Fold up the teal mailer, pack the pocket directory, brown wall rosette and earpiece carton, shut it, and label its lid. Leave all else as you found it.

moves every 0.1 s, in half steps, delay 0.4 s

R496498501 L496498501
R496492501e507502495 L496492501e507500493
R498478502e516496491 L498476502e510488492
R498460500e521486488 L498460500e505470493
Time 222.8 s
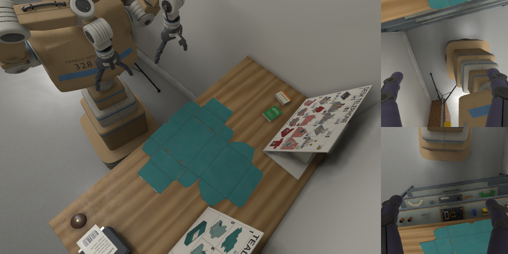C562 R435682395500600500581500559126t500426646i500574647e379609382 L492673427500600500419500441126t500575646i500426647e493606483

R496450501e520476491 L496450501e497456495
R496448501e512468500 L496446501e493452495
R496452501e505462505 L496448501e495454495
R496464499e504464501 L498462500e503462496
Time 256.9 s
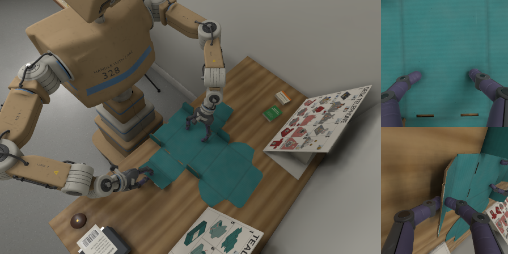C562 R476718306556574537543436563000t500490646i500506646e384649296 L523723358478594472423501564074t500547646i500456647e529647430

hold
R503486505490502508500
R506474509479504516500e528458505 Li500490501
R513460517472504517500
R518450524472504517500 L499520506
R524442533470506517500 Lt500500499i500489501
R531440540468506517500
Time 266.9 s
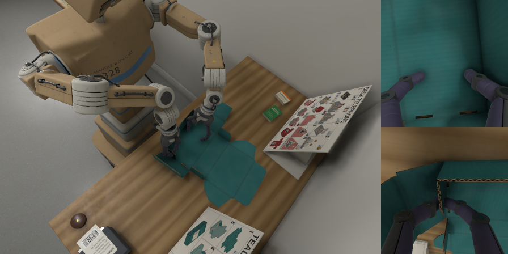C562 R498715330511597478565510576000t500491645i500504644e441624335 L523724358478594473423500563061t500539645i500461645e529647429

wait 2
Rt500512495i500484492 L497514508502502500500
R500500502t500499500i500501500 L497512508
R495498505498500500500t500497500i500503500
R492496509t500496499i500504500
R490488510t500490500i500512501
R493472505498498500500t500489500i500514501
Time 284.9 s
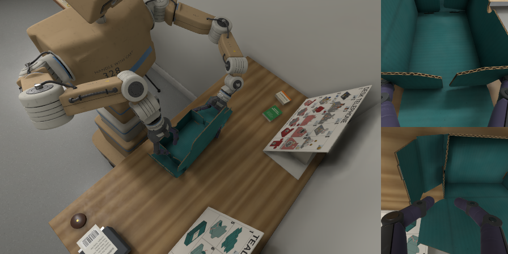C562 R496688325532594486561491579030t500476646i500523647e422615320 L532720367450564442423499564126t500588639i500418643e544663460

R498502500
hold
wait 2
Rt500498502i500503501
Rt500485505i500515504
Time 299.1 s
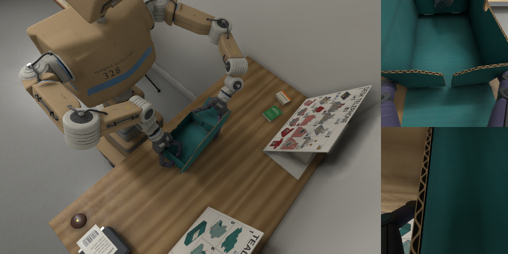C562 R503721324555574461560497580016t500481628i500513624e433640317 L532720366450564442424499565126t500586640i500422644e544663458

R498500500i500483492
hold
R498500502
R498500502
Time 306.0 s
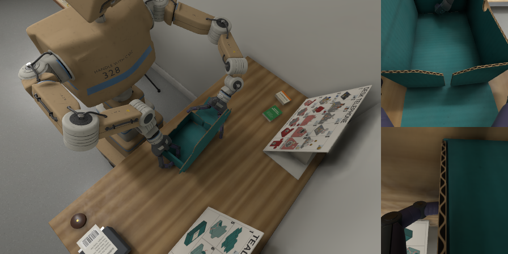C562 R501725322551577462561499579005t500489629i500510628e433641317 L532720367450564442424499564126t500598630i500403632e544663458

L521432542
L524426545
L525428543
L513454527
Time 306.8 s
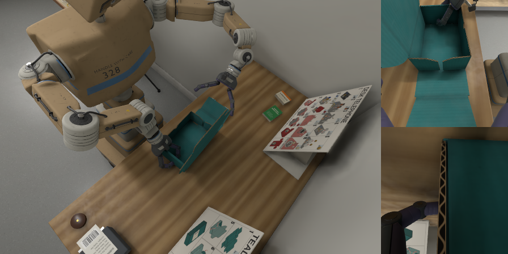C562 R501725322551577462561499579005t500489629i500510628e433641317 L540696384453564439421500561126t500598630i500403632e547652476

Lt500497502i500503502
Lt500490508i500510507
Lt500483513i500518512
Lt500480514i500520513
Li500516509
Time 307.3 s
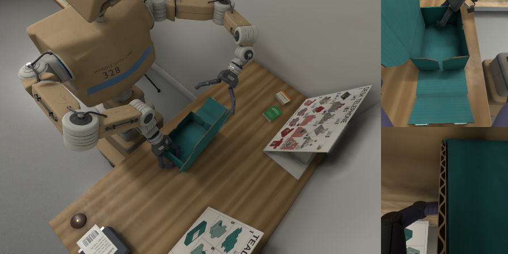C562 R501725322551577462561499579005t500489629i500510628e433641317 L540696384453564439421500561126t500598630i500403632e547652476

Li500509505
hold
hold
L501502504496510489500t500496500i500506500
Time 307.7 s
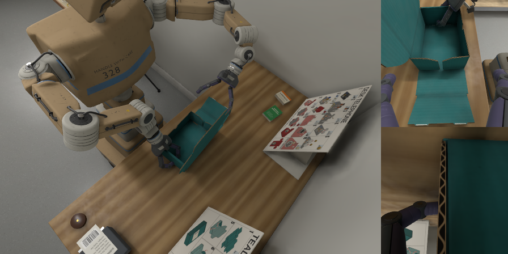C562 R501725322551577462561499579005t500489629i500510628e433641317 L540696384453564439421500561126t500577645i500422645e547652476

L506508509490518478500t500488500i500512500
L510510512487522473500i500512500
L510510514487524473500t500490500i500511500
L508510514489524474500t500493500i500511500
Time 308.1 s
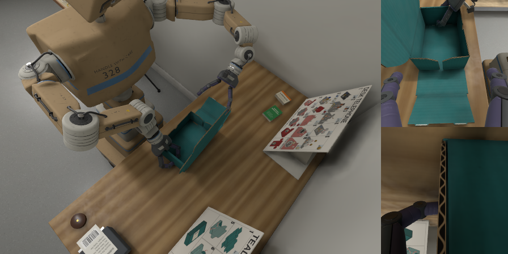C562 R501725322551577462561499579005t500489629i500510628e433641317 L540697385453565440423503563126t500574646i500427647e547651476

L508510512489524472500t500494500i500511500
L508510512489524472500t500495500i500511500e499484506
L508510514489524474500t500494500i500511499
L510510514487524473500t500493499i500512494
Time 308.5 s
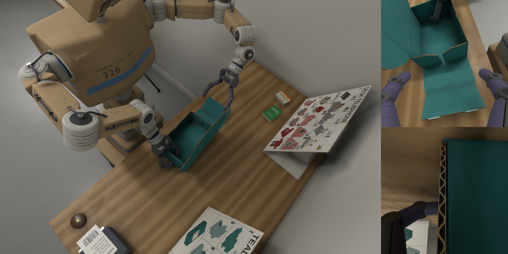C562 R501725322551577462561499579005t500489629i500510628e433641317 L543699387456568441437523574102t500560647i500442647e547650478

L508510512487524473500t500492499i500512490
L508510512487524473500t500492499i500513485
L508510512489524474500t500492497i500511489
L508510512489524474500t500492493i500510493
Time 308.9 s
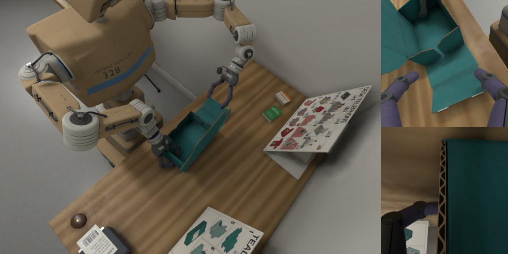C562 R501725322551577462561499579005t500489629i500510628e433642317 L545702390459571443457540581080t500552647i500456645e546648480

L508510512487524473500t500492491i500510498
L510510514487522473500t500488487i500506499
L508510514489522474500t500489491i500505500
L508510512489522474500t500492494i500503500
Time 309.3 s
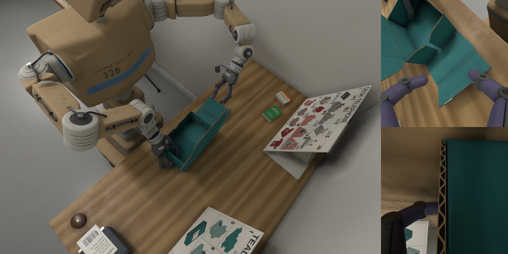C562 R501725322552577462561499579005t500489629i500510628e433642317 L547705393463573443481554582054t500542643i500471631e546647482

L508510512487524473500t500495498
L508510512487524473500t500495499
L510510514489524474500t500495500
L508510514489524474500t500495499i500502499
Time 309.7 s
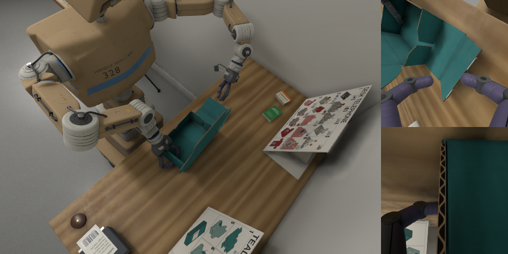C562 R501725322552577462561498579005t500489629i500510628e433642317 L550707396468575442506563578035t500529631i500478631e546648486

L508510512487524473500t500494498i500506497
L508510512487522473500t500500499i500502499
L508510512488520475500t500498499i500505498
L504506509493514484500t500501502i500497502
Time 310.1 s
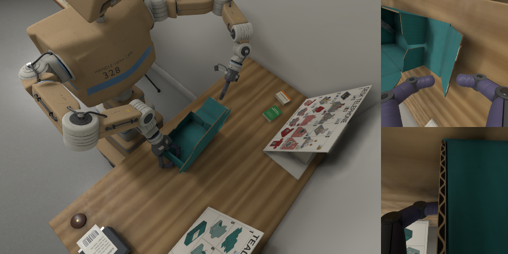C562 R501725322552577462561498579005t500489629i500510628e433642317 L552710398472575440532566568028t500523630i500479631e545648489

Lt500500501
L498498500500500498500i500496502
hold
hold
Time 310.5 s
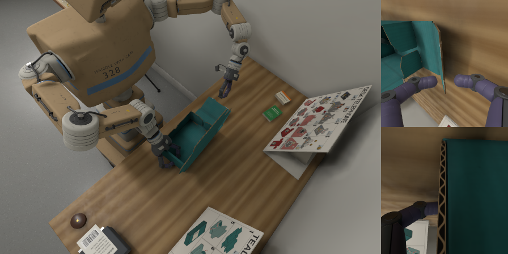C562 R501725322552577462561499579005t500489629i500510628e433642317 L554712401476574438552564557021t500521629i500483629e545649493

hold
hold
hold
L498496498
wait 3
L490508490
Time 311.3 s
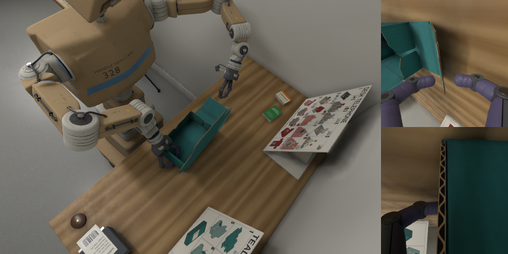C562 R501725322552577462561498579005t500489629i500510628e433642317 L554712401476575438552564557025t500521630i500479631e545649493

L479520480
L474526475e501508482
L476526473
L478526474
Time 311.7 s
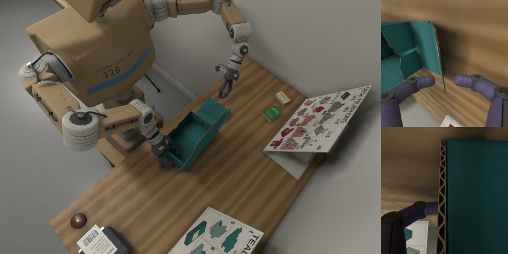C562 R501725322552577462561499579005t500489629i500510628e433642317 L554713400476575438552564557025t500521630i500479631e545650492

L478524478
L484512485
L493502495
hold
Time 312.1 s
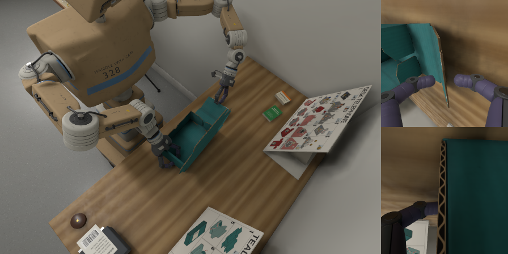C562 R501725322552577462561498579005t500489629i500510628e433642317 L549719394476575438552564557025t500521630i500479631e546652488

hold
Lt500494500i500505500
hold
Li500505500
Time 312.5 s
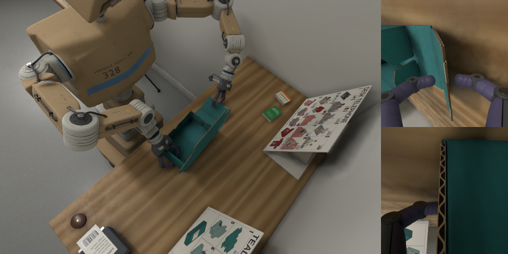C562 R501725322552577462561498579005t500489629i500510628e433642317 L548721393476575438552564557025t500521630i500479631e546653487

Lt500497500i500505500
Li500505500
Lt500498500i500505500
Lt500497500i500505500
Lt500496500i500505500
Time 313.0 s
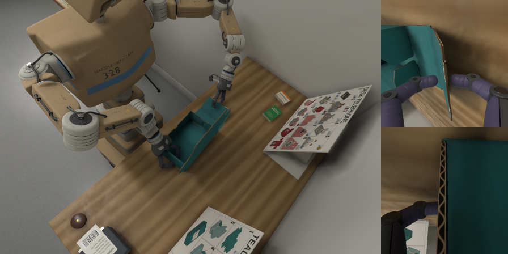C562 R501725322552577462561498579005t500489629i500510628e433642317 L548721393476575438552564557015t500516630i500484631e546653487

Lt500496500i500505500
Lt500496500i500505500
Lt500496500i500504500
Lt500499499i500503498
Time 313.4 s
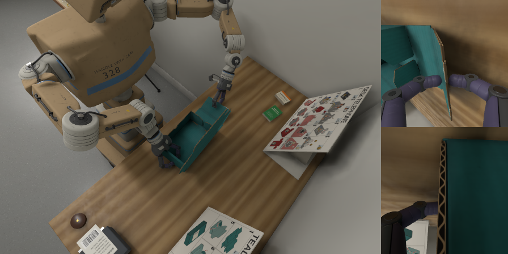C562 R501725322552577462561498579005t500489629i500510628e433642317 L548721393476575438552564557007t500513630i500490631e546653487

Lt500497496i500508494
Lt500494494i500512491
hold
Lt500493496i500512492
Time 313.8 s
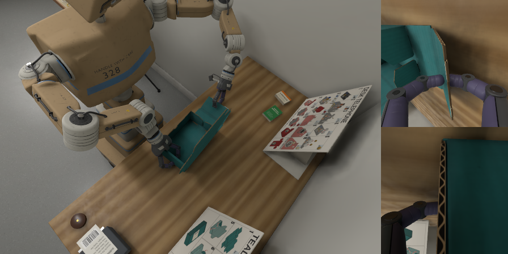C562 R501725322552577462561498579005t500489629i500510628e433642317 L548721393476575438552564557001t500510631i500492632e546653487

hold
hold
L496488497510498492500
L493476493519496483500
L486460485523494476500
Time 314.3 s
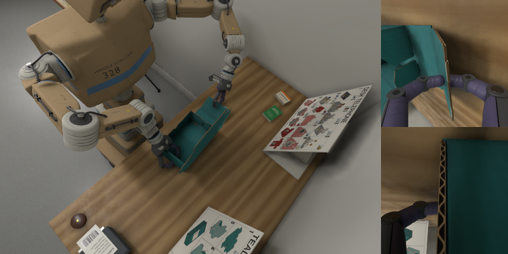C562 R501725322552577462561498579005t500489629i500510628e433642317 L548721392476575438552564557000t500510629i500493630e546653487

L483454481521494475500
L477448471521494473500
L470444464522494471500
L464444455522494469500
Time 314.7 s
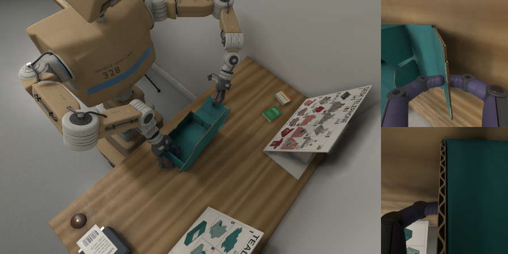C562 R501725322552577462561498579005t500489629i500510628e433642317 L547717391486583445556552564000t500509629i500493631e546648482

L458448450520494471500e460428387
L454458443520494471500
L452468440520494471500e429440377
L450478440515494472500e416446383
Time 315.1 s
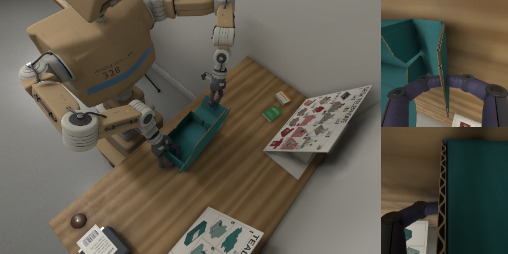C562 R501725322552577462561498580005t500489629i500510628e433642316 L542707385505591458561530573000t500509629i500494630e544635466

L452486440511494476500e409452400
L457494447503496484500t500493498i500514491e430474428
L464498455496500491500e457494456
L470502462491502496500
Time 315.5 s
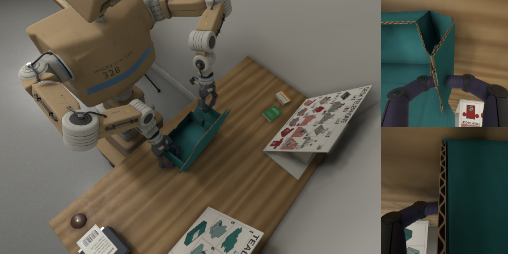C562 R501725322552577462561498579005t500489629i500510628e433641317 L534700374526592471562507578001t500510628i500492631e530622442

L475506469490500498500t500494498i500516488
L484506479
hold
hold
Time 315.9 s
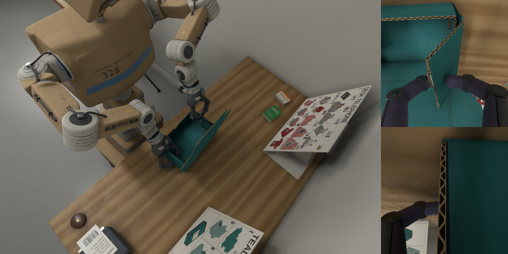C562 R501725322552577462561498579005t500489629i500510628e433641317 L527699364535589472561501579003t500510629i500491633e519618431

Lt500493499i500518485
L498498500500500500500
hold
hold
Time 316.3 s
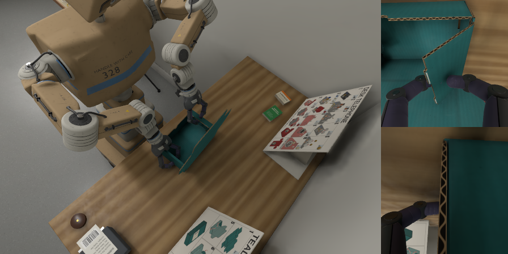C562 R501725322552577462561498579005t500489629i500510628e433641316 L525699362536588470561502579004t500511628i500490634e517619429

hold
Lt500494500i500516488
Lt500498500i500507495
Lt500501500i500499500
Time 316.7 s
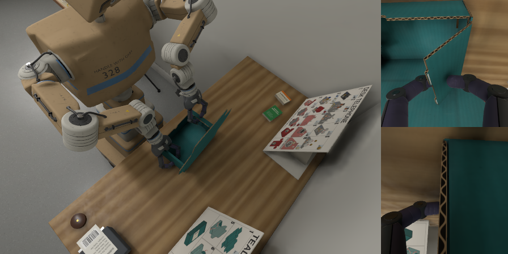C562 R501725322552577462561498579005t500489629i500510628e433641317 L526699362537588471561501579004t500511628i500491634e517619429

Lt500503500i500497500
Lt500505500i500495499
Lt500515501i500483497
Lt500525504i500479497
Lt500526505i500483498
Lt500521504i500491499
Lt500512502i500498499
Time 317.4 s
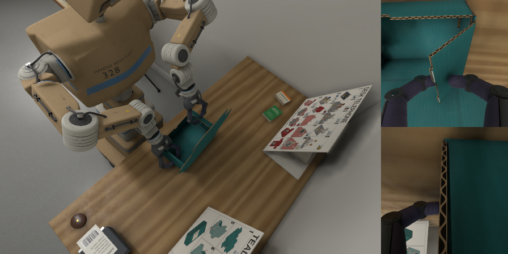C562 R501725322552577462561498579005t500489629i500510628e433641317 L525699362536588470561502579012t500516629i500487634e517619429

Lt500505501
Lt500499501
L500496502t500495501
L511470496497502506500t500493500
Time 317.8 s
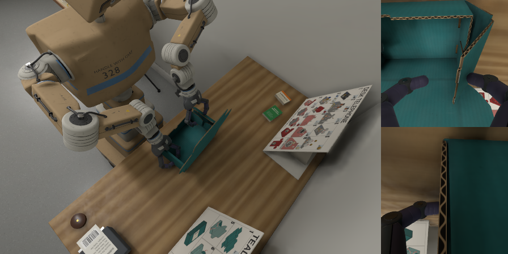C562 R501725322552577462561498579005t500489629i500510628e433641317 L525699362536588470561502579057t500543633i500469631e517619429

L525438488496504511500t500492500
L541430508492506521500t500493499
L552446538485508528500t500494499
L561472566479510535500t500495497
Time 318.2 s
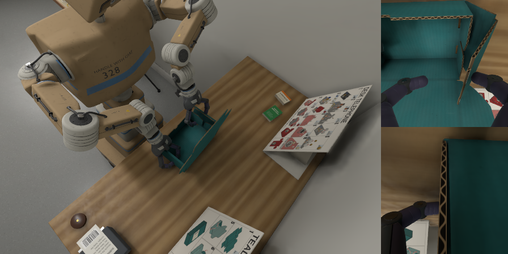C562 R501725322552577462561498579005t500489629i500510628e433641317 L525699362536588470561502579060t500546635i500469630e517619429

L563496579478510541500t500494496
L557518576476510540500t500496497e575560636
L554536573474510540500
L552546571474510540500
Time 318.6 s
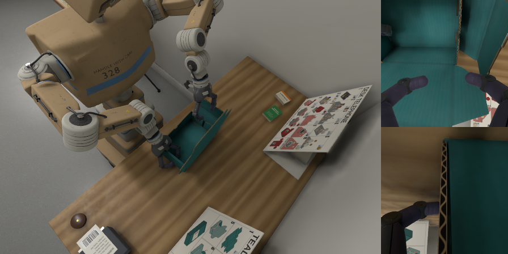C562 R501725322552577462561498579005t500489629i500510628e433641317 L534687365520590461563519575051t500536634i500469630e531617449

L551548566475510538500
L536532545483508525500
L514512521492504511500
hold
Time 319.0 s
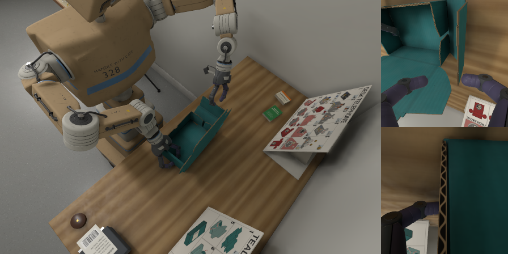C562 R501725322551577462561498579005t500489629i500510628e433641317 L545692381491583446558549565046t500532630i500469630e544632476

hold
L485530491493500507500
L475560481486500512500
L472558475486500512500
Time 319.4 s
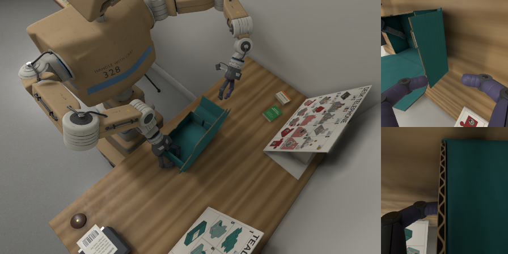C562 R501725322552577462561498579005t500489629i500510628e433641317 L551697388476574438553564556046t500532630i500469630e545639484

L468536466488500510500
L457516447489500506500
L445504433491500504500e504514456
L448494438495500503500
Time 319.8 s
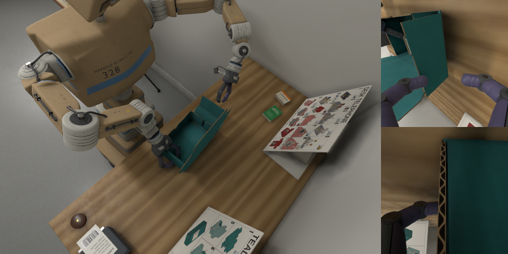C562 R501725322551577462561499579005t500489629i500510628e433641317 L548705386472569433549570552046t500532630i500469630e546647484

L456488449498500500500
L463490459501498492500
L468494464507494483500i500499501
L478500476513492476500
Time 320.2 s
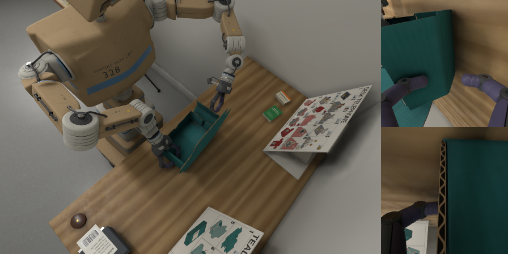C562 R501725322552577462561498579005t500489629i500510628e433641317 L540708376469563429546575547046t500532630i500469630e547651479

L486504487517490473500
L493506493520490471500
L493508493520492471500
L493512493520492471500i500499501
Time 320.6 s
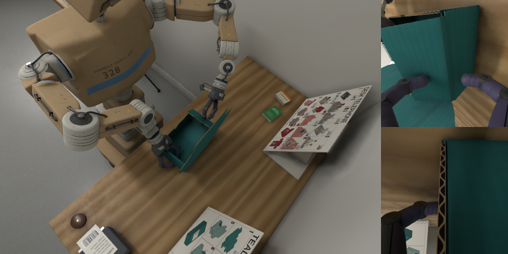C562 R501725322552577462561498579005t500489629i500510628e433641317 L532707366475567430550571550046t500532630i500470630e546648469

L495514493522490471500e473460434
L495514493520490471500e468464429
L495516495520490469500
L495522493523488466500
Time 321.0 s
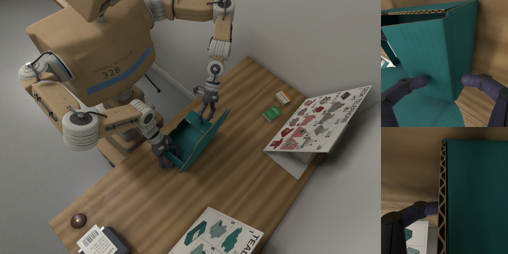C562 R501725322552577462561498579005t500489629i500510628e433641317 L532709364491578438558555560046t500532630i500469630e544642462

L495524493523488464500
L495516495515492474500
hold
hold
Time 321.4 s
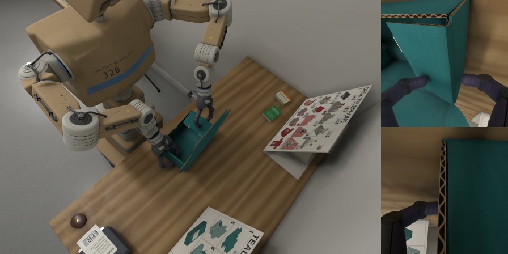C562 R501725322552577462561498579005t500489629i500510628e433641317 L532713363515586451563530572046t500532630i500469631e536634443

hold
hold
L500510500499498492500t500497500i500499500
L504520501497498483500
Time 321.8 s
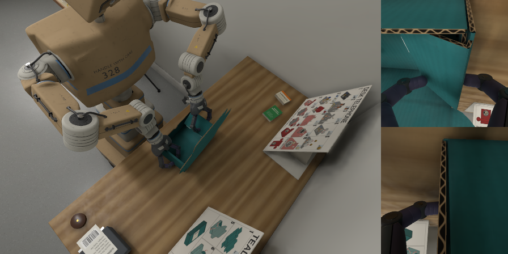C562 R501725322552577462561498579005t500489629i500511628e433641317 L531716363530586460562514577047t500532630i500468631e531634435

L504522501494498479500
L503518505493498480500t500496498i500507498
L501514506495496485500
L503512507495496485500t500496499
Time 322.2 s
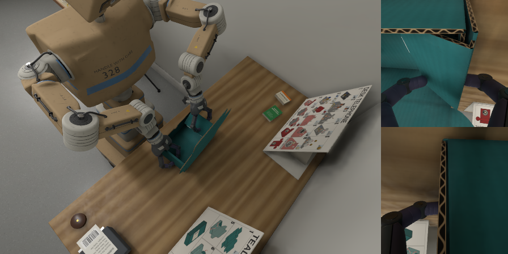C562 R501725322552577462561498579005t500489629i500510628e433641317 L532716363532586460562513577047t500531630i500468631e530634435

L503508507494498487500
L503504507496498489500t500498500i500504499
L503502507501498492500t500498500i500504499
L503500507i500505499
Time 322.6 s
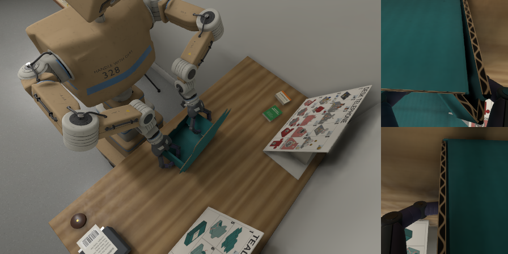C562 R501725322552577462561498579005t500489629i500511628e433641317 L533721363545578457562507578040t500527629i500470630e527638430

Lt500498500i500506499
Lt500497499i500507498
R500498502500500500500 Lt500496499i500508498
Lt500496499i500508497
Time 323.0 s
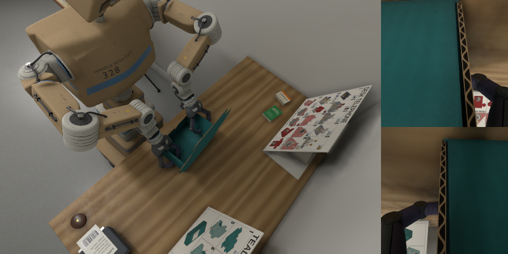C562 R501725322552577462561498579005t500489629i500511628e433641317 L534722364551574457562504579035t500524629i500472630e526639428

Lt500496499i500508497
Lt500496499i500509497
Lt500495499i500510497
Lt500494498i500510496
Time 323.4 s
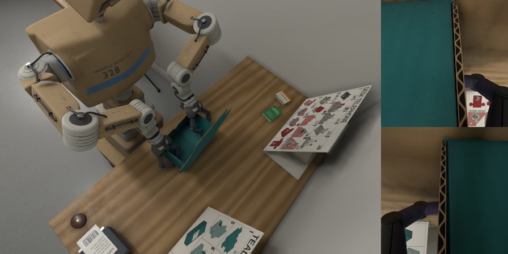C562 R501725322550579464561498579005t500490629i500511629e433641317 L534722364551574457561504579028t500520628i500476629e526639428

Lt500493498i500511496
Lt500492497i500512495
Li500511496
hold
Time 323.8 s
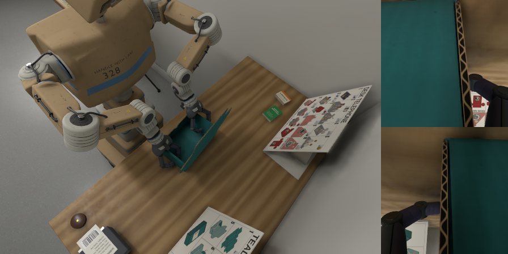C562 R501725322551577463561498579005t500490629i500511629e433641317 L534722364551574457561504579024t500519629i500479629e526638428

Rt500507495i500488493 Li500511495
R498510500495500495500t500512491i500481487 L499498504500500498500t500492496
R498518498492500490500t500515489i500477483 L501498508503500496500
R496520497t500516489i500477484 L501498508
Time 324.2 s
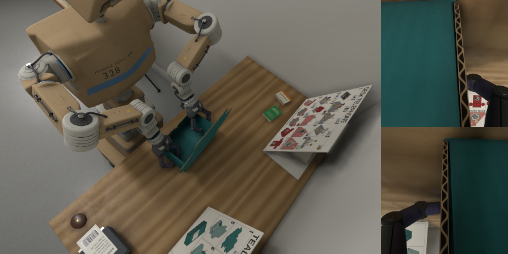C562 R501725322551577463561498579005t500490629i500511629e433641317 L534722364551574457561504579021t500518629i500480629e526638428

R496522497i500476484
R496520497493502493500 Lt500493497i500514494
Rt500516489 Lt500491496i500517492
Lt500489494i500519490
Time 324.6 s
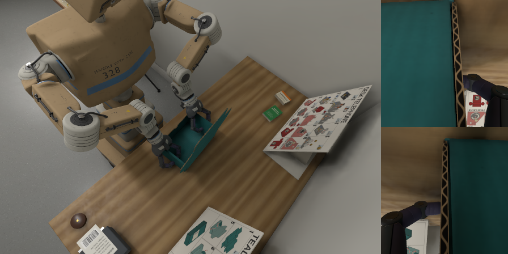C562 R501725323553576462561498580005t500491629i500511629e433642317 L534722365552574457562502579020t500516629i500480630e526638428

Lt500490494
Lt500494497i500512494
Lt500495498i500510495
hold
